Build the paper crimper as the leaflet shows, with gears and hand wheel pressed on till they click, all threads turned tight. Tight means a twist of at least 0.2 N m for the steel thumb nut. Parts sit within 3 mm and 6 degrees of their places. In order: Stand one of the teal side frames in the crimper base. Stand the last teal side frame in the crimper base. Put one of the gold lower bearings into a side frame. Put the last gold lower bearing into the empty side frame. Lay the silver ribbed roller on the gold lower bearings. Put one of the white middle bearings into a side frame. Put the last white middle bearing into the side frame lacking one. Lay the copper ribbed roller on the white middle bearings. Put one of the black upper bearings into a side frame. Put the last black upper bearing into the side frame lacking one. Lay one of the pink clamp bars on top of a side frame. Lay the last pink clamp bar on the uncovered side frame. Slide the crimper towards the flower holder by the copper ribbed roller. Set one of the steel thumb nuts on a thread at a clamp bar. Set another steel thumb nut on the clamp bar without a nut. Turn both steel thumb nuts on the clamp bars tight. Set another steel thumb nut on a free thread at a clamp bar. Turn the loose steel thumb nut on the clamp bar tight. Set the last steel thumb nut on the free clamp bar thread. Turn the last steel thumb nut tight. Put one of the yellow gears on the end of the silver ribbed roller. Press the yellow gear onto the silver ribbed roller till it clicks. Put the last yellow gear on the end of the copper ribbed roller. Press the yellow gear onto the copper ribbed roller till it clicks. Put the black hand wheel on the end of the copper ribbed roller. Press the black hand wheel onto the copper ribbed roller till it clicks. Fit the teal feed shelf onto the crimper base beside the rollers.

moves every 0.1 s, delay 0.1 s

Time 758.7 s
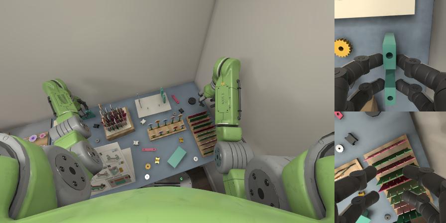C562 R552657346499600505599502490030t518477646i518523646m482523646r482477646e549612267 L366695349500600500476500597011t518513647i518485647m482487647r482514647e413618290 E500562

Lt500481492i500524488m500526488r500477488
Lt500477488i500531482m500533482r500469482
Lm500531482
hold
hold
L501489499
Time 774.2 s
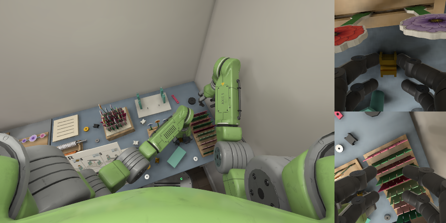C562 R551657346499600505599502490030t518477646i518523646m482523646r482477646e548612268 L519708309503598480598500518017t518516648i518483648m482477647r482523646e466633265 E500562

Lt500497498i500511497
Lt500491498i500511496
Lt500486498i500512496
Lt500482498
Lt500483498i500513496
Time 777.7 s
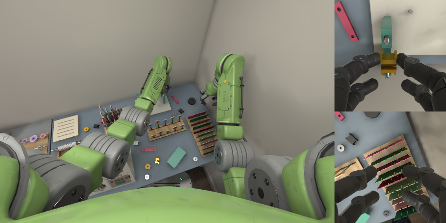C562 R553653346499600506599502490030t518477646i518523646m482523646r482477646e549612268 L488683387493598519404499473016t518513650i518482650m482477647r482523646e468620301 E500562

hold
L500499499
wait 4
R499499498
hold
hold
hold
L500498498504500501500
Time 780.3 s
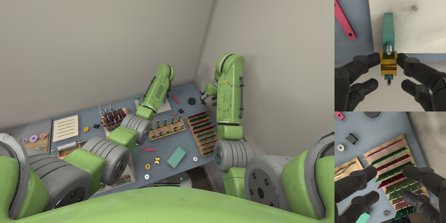C562 R552653346499600505599502490030t518477646i518523646m482523646r482477646e549612269 L489685387489595530404498472015t519513650i518482650m482477647r482523646e468625295 E500562

L499498499
hold
L499499498
L499501498
L499502499
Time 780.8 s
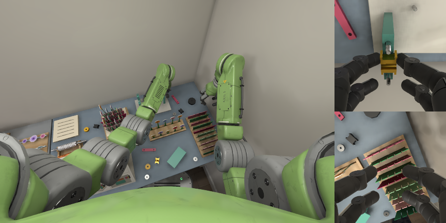C562 R552653346499600505599502490030t518477646i518523646m482523646r482477646e549612268 L489685386489595530404498472016t519513650i518482650m482477647r482523646e468625295 E500562

hold
hold
hold
L500506499
L500513498
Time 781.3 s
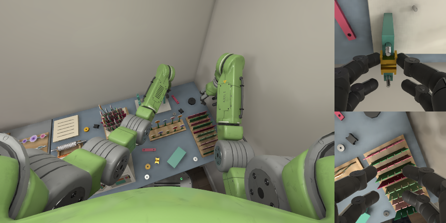C562 R552653346499600505599502490030t518477646i518523646m482523646r482477646e549612268 L489687387489595530404498472016t519513650i518482650m482477647r482523646e468625295 E500562

L500518498
L500520499
L500520499
L499518498
L499514498
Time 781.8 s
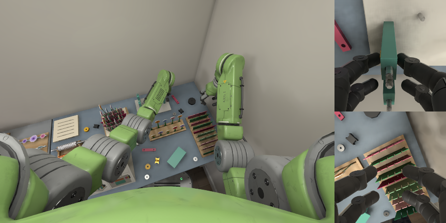C562 R552653346499600505599502490030t518477646i518523646m482523646r482477646e549612268 L489696386489595530404498472016t518513650i518482650m482477647r482523646e468625296 E500562

L499508499
L500503499
hold
hold
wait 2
L499493499
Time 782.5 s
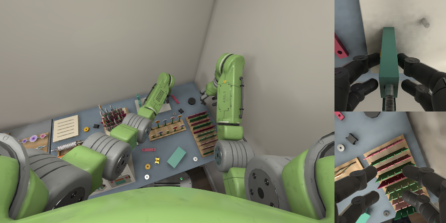C562 R552653346499600505599502490030t518477646i518523646m482523646r482477646e549612268 L489700386489595530404498472016t518513650i518482650m482477647r482523646e468625296 E500562

L499486499
L499482499
L499480499
L500480499
L500481499
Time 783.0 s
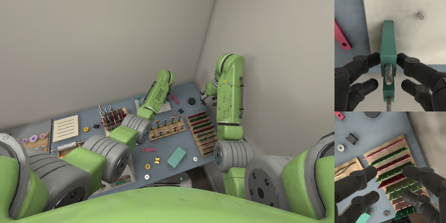C562 R552653346499600505599502490030t518477646i518523646m482523646r482477646e549612268 L489692386489595530404498472016t518513650i518482650m482477647r482523646e468625295 E500562

L500481499
L499481499
L499483499
L499485499
L500491499
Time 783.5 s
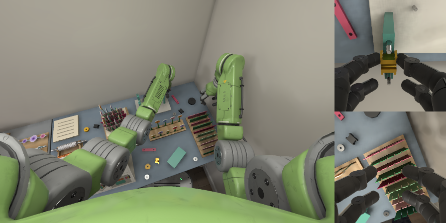C562 R552653346499600505599502490030t518477646i518523646m482523646r482477646e549612268 L489683386489595530404498472016t518513650i518482650m482477647r482523646e468625295 E500562

hold
hold
hold
L499490499
L499482498
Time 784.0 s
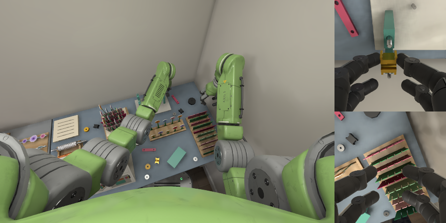C562 R552653346499600505599502490030t518477646i518523646m482523646r482477646e549612268 L489681386489595530404498472016t518513650i518482650m482477647r482523646e468624295 E500562

L500479495500501499500
L503482490501502499500
L508486478502504500500
L513490464503506500500
L517491452504510499500
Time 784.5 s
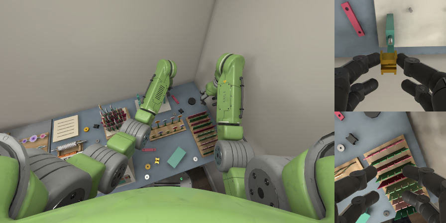C562 R553653346499600505599502490030t518477646i518523646m482523646r482477646e549612268 L492672378492594534403499478016t518513650i518482650m482477647r482523646e467628287 E500562

L519490443506514499500
L521489440507517499500
L521489440507520499500
L522489441507522499500
L524491441508523499500
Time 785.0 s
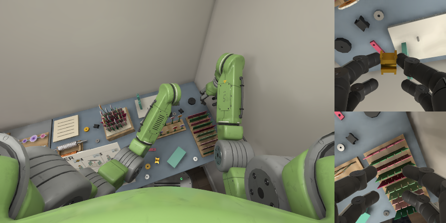C562 R552653346499600505599502490030t518477646i518523646m482523646r482477646e549612269 L503667352504589545400502506015t518513650i518482650m482477647r482523646e461637266 E500562

L526496442508523499500
L527503443508522499500
L526515446508520499500
L524528450507517500500
L520541459506513500500
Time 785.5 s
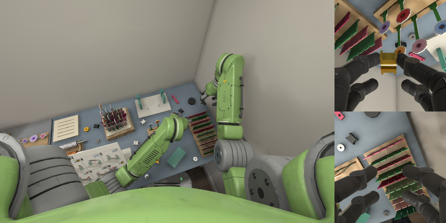C562 R553653346499600505599502490030t518477646i518523646m482523646r482477646e549612269 L517669323524582552410499543015t518513650i518482650m482477647r482523646e447641244 E500562

L516550469505510499500
L511553479503507499500
L506549487502505499500
L503542493
L501534496
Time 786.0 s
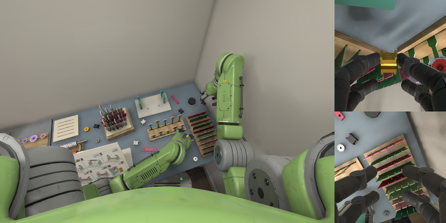C562 R553653346499600505599502490030t518477646i518523646m482523646r482477646e549612269 L523696311531578554416495555015t518513650i518482650m482477647r482523646e437643239 E500562

L501524497
L500515498
L499508499
hold
hold
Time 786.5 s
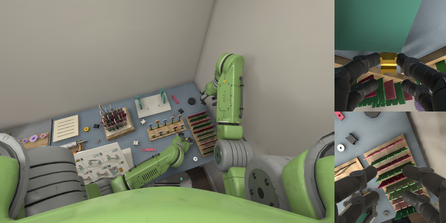C562 R553653346499600505599502490030t518477646i518523646m482523646r482477646e549612269 L524703310531578554417496555015t518513650i518482650m482477647r482523646e437644239 E500562

hold
L500502499
L500504499
L500503499
hold
hold
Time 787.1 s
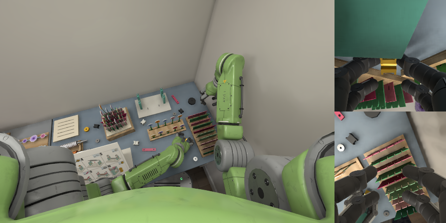C562 R553653346499600505599502490030t518477646i518523646m482523646r482477646e549612269 L524705310531578554416496555015t518513650i518482650m482477647r482523646e438644239 E500562

Lt500500498i500513496
Lt500500499i500505499
Lt500499500i500499500
Lt500499500i500497500m500498500r500502500
Li500497500m500497500r500503500
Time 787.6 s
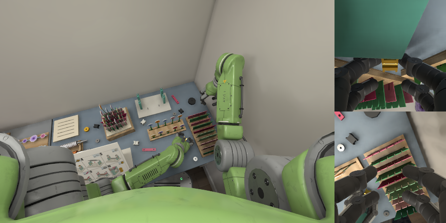C562 R553653346499600505599502490030t518477646i518523646m482523646r482477646e549612269 L524705310531578554417496555019t518516650i518481650m482477647r482523646e438644239 E500562

Lt500502500i500497500m500496500r500504500
Lt500506499i500494499m500494500r500506500
Lt500512498i500493498m500491500r500509500
Lt500508498i500496498m500494500r500506500
Lt500503498i500500498m500498500r500502500
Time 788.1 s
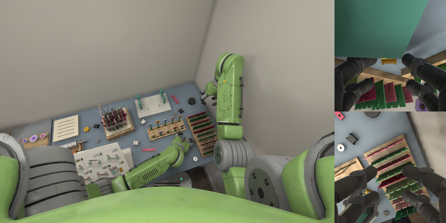C562 R553653346499600505599502490030t518477646i518523646m482523646r482477646e549612269 L524705310531578554417496555035t518525648i518474648m482467647r482532646e438644239 E500562

Lm500502500r500499500
Lm500504500r500497500
Lm500505500r500496500
Lm500505500r500495500
L500499499i500501500m500505500r500495500
L500492499m500504500r500495500
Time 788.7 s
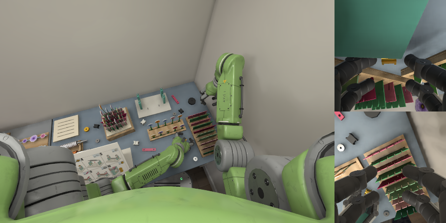C562 R553653346499600505599502490030t518477646i518523646m482523646r482477646e549612269 L524705310531578554416496555033t518524647i518475647m482472647r482528646e438644239 E500562

L500486500500501500500
L501487502495502502500
L503492504489504505500
L504498504486506507500
L504503503486506508500
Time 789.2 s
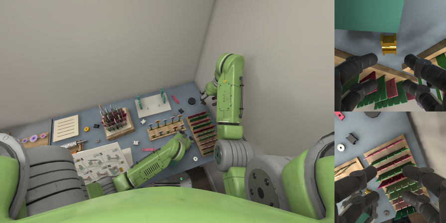C562 R553653346499600505599502490030t518477646i518523646m482523646r482477646e549612269 L525700312529586542420498560032t518525647i518476647m482476647r482524646e443644242 E500562

L503504502488505507500
L502503501492503505500
L501501500496502503500
hold
hold
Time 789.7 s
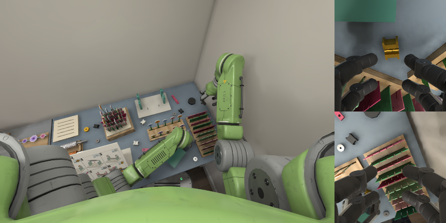C562 R552653346499600505599502490030t518477646i518523646m482523646r482477646e548612269 L526702312524593529423500564032t518525647i518476647m482476647r482524646e450644246 E500562

L498502498501494500500
L497506497501489500500
L497510497500489500500
L498511498500492500500
L499511499
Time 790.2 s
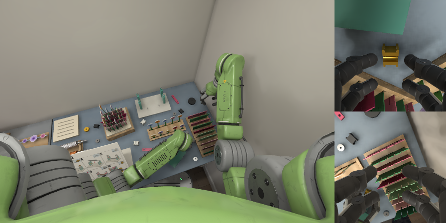C562 R552653346499600505599502490030t518477646i518523646m482523646r482477646e549612269 L525706311520593532415500553032t518525647i518476647m482476647r482524646e450644246 E500562

L499510499
L499506499
L499502499
Lt500499500i500499500
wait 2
L499501499
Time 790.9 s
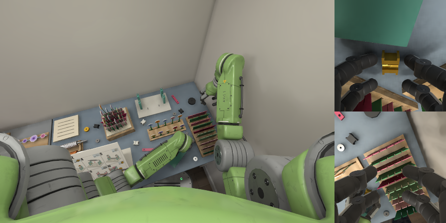C562 R552653346499600505599502490030t518477646i518523646m482523646r482477646e549612269 L525708311519593532415500552032t518524647i518476646m482476647r482524646e450644246 E500562

L499500499
hold
hold
Lt500483499i500509501
hold
Lt500486499i500508501
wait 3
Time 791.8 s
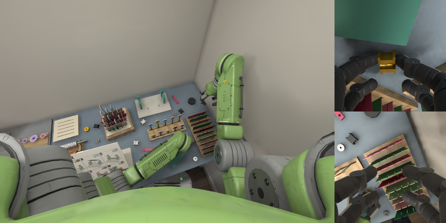C562 R553653346499600505599502490030t518477646i518523646m482523646r482477646e549612269 L525708311520593532415500552017t518512648i518479648m482476647r482524646e450644246 E500562

hold
Li501505500
Li501505500
Lt500494498i501505500
Li501504500
Li501504499
Li501504499
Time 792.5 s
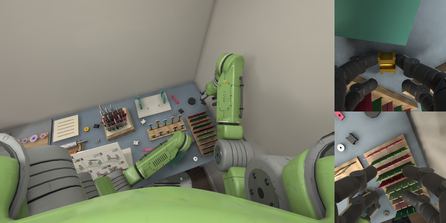C562 R553653346499600505599502490030t518477646i518523646m482523646r482477646e549612269 L525708312520593532415500552017t518512648i518479649m482476647r482524646e450644247 E500562

L500501499i501504499
L500499499i501504500
Li501504500
Li501505500
Li501506499
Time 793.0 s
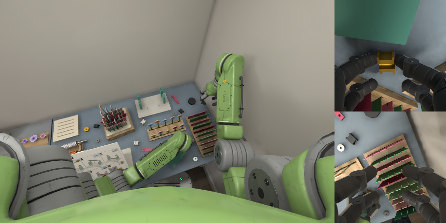C562 R553653346499600505599502490030t518477646i518523646m482523646r482477646e549612269 L525707311519593532415500552017t518511647i518478649m482476647r482524646e450644246 E500562

Li501506499
Lt500498499i500511497
Lt500501499i500517495
Lt500504499
Lt500504499
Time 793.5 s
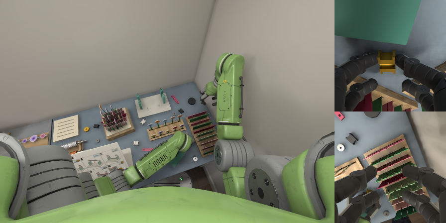C562 R552653346499600505599502490030t518477646i518523646m482523646r482477646e549612269 L525708311519593532415500552017t518515648i518482648m482476647r482524646e450644246 E500562

Lt500500498i500512496
Lt500494498i500511496
Lt500488497i500511496
hold
hold
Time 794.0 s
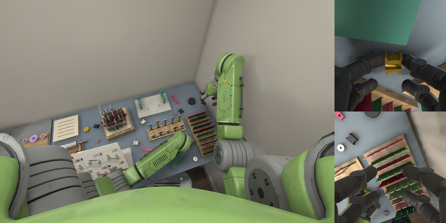C562 R553653346499600505599502490030t518477646i518523646m482523646r482477646e549612269 L525708311519593532415500552016t518519648i518487647m482476647r482524646e450644246 E500562

Lt500492499
Lt500489498
Lt500485497
Lt500482495
L499498499t500481493
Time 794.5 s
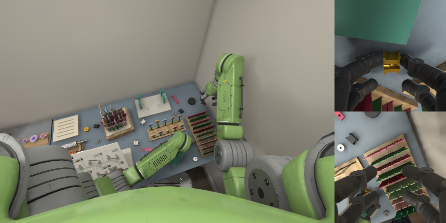C562 R552653346499600505599502490030t518477646i518523646m482523646r482477646e549612269 L525708311519593532415500552016t518517649i518485648m482476647r482524646e450644246 E500562

L499490499t500482492
L500479499
L500467500
L499458502500499500500
L495448508500498501500
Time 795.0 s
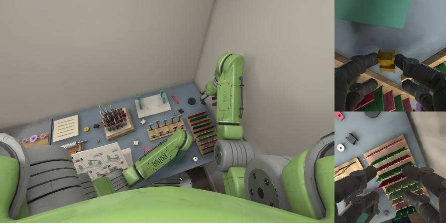C562 R552653346499600505599502490030t518477646i518523646m482523646r482477646e549612269 L524697311520593532415500552015t518510647i518479649m482476647r482524646e450643246 E500562

L491441516499497501500
L485443529498496502500
L479453541498495503500
L474468551498493504500
L471480558498491505500
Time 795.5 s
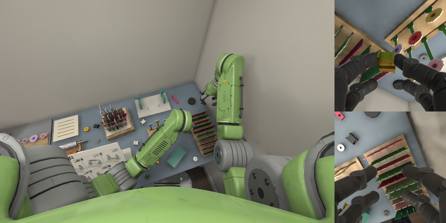C562 R553653346499600505599502490030t518477646i518523646m482523646r482477646e549612269 L517671326515594531411499547015t518510647i518479649m482476647r482524646e458639256 E500562

L470490561498489505500
L469497562498486505500
L470501562499483504500
L471503562501481504500
L473505561503477503500
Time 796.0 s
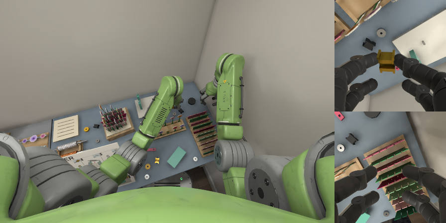C562 R552653346499600506599502490030t518477646i518523646m482523646r482477646e549612269 L503668355502596529404494527015t518510647i518479649m482476647r482524646e465633273 E500562

L476508558505474501500
L481513550506474499500
L486516540507476498500
L491519526506482498500
L495519514505488499500
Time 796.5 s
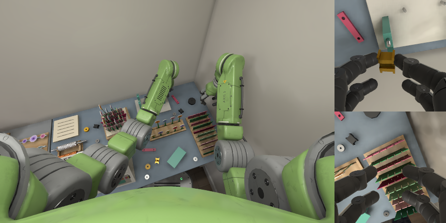C562 R552653346499600505599502490030t518477646i518523646m482523646r482477646e549612268 L491675384487594533402493480015t518510647i518479649m482476647r482524646e469625293 E500562

L498518505
L500514501
L499508499
hold
hold
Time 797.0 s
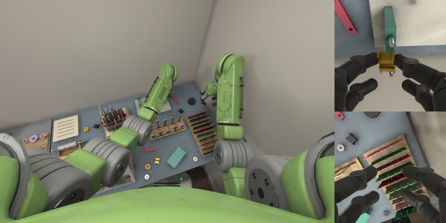C562 R552653346499600505599502490030t518477646i518523646m482523646r482477646e549612268 L490682387485593535404494473015t518510647i518479649m482476647r482524646e469625294 E500562

hold
L497500497504502495500
L495501496507503491500
L493502495508504491500
L494499497507503493500
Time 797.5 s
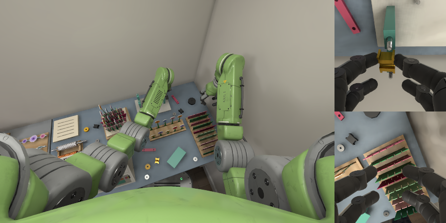C562 R552653346499600505599502490030t518477646i518523646m482523646r482477646e548612268 L489683386493591541403503476015t518510647i518479649m482476647r482524646e466629289 E500562

L497500497504502496500
L499499499
hold
hold
L499502499499500500500
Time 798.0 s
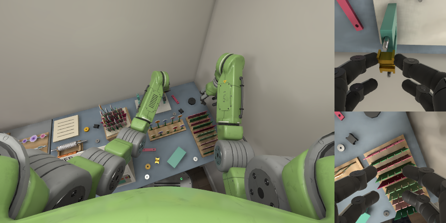C562 R552653346499600505599502490030t518477646i518523646m482523646r482477646e549612268 L488683386499589545403509479015t518510647i518479649m482476647r482524646e463633285 E500562

L499504499
L499505499
L500504499
L500502499
hold
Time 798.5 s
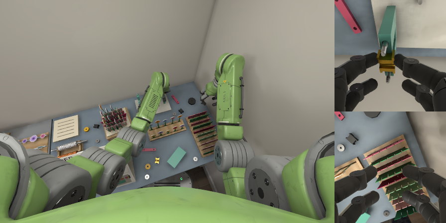C562 R553653346499600505599502490030t518477646i518523646m482523646r482477646e549612268 L488685386499590544403509479015t518510647i518479649m482476647r482524646e463632285 E500562

hold
L499506499500501499500
L499513498
L499519498
L500520499
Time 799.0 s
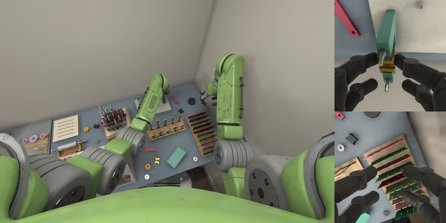C562 R553653346499600505599502490030t518477646i518523646m482523646r482477646e549612268 L488690386500590544403510480015t518510647i518479650m482476647r482524646e463633285 E500562

L500521499
L500519499
L499515499
L499509499
L499504498
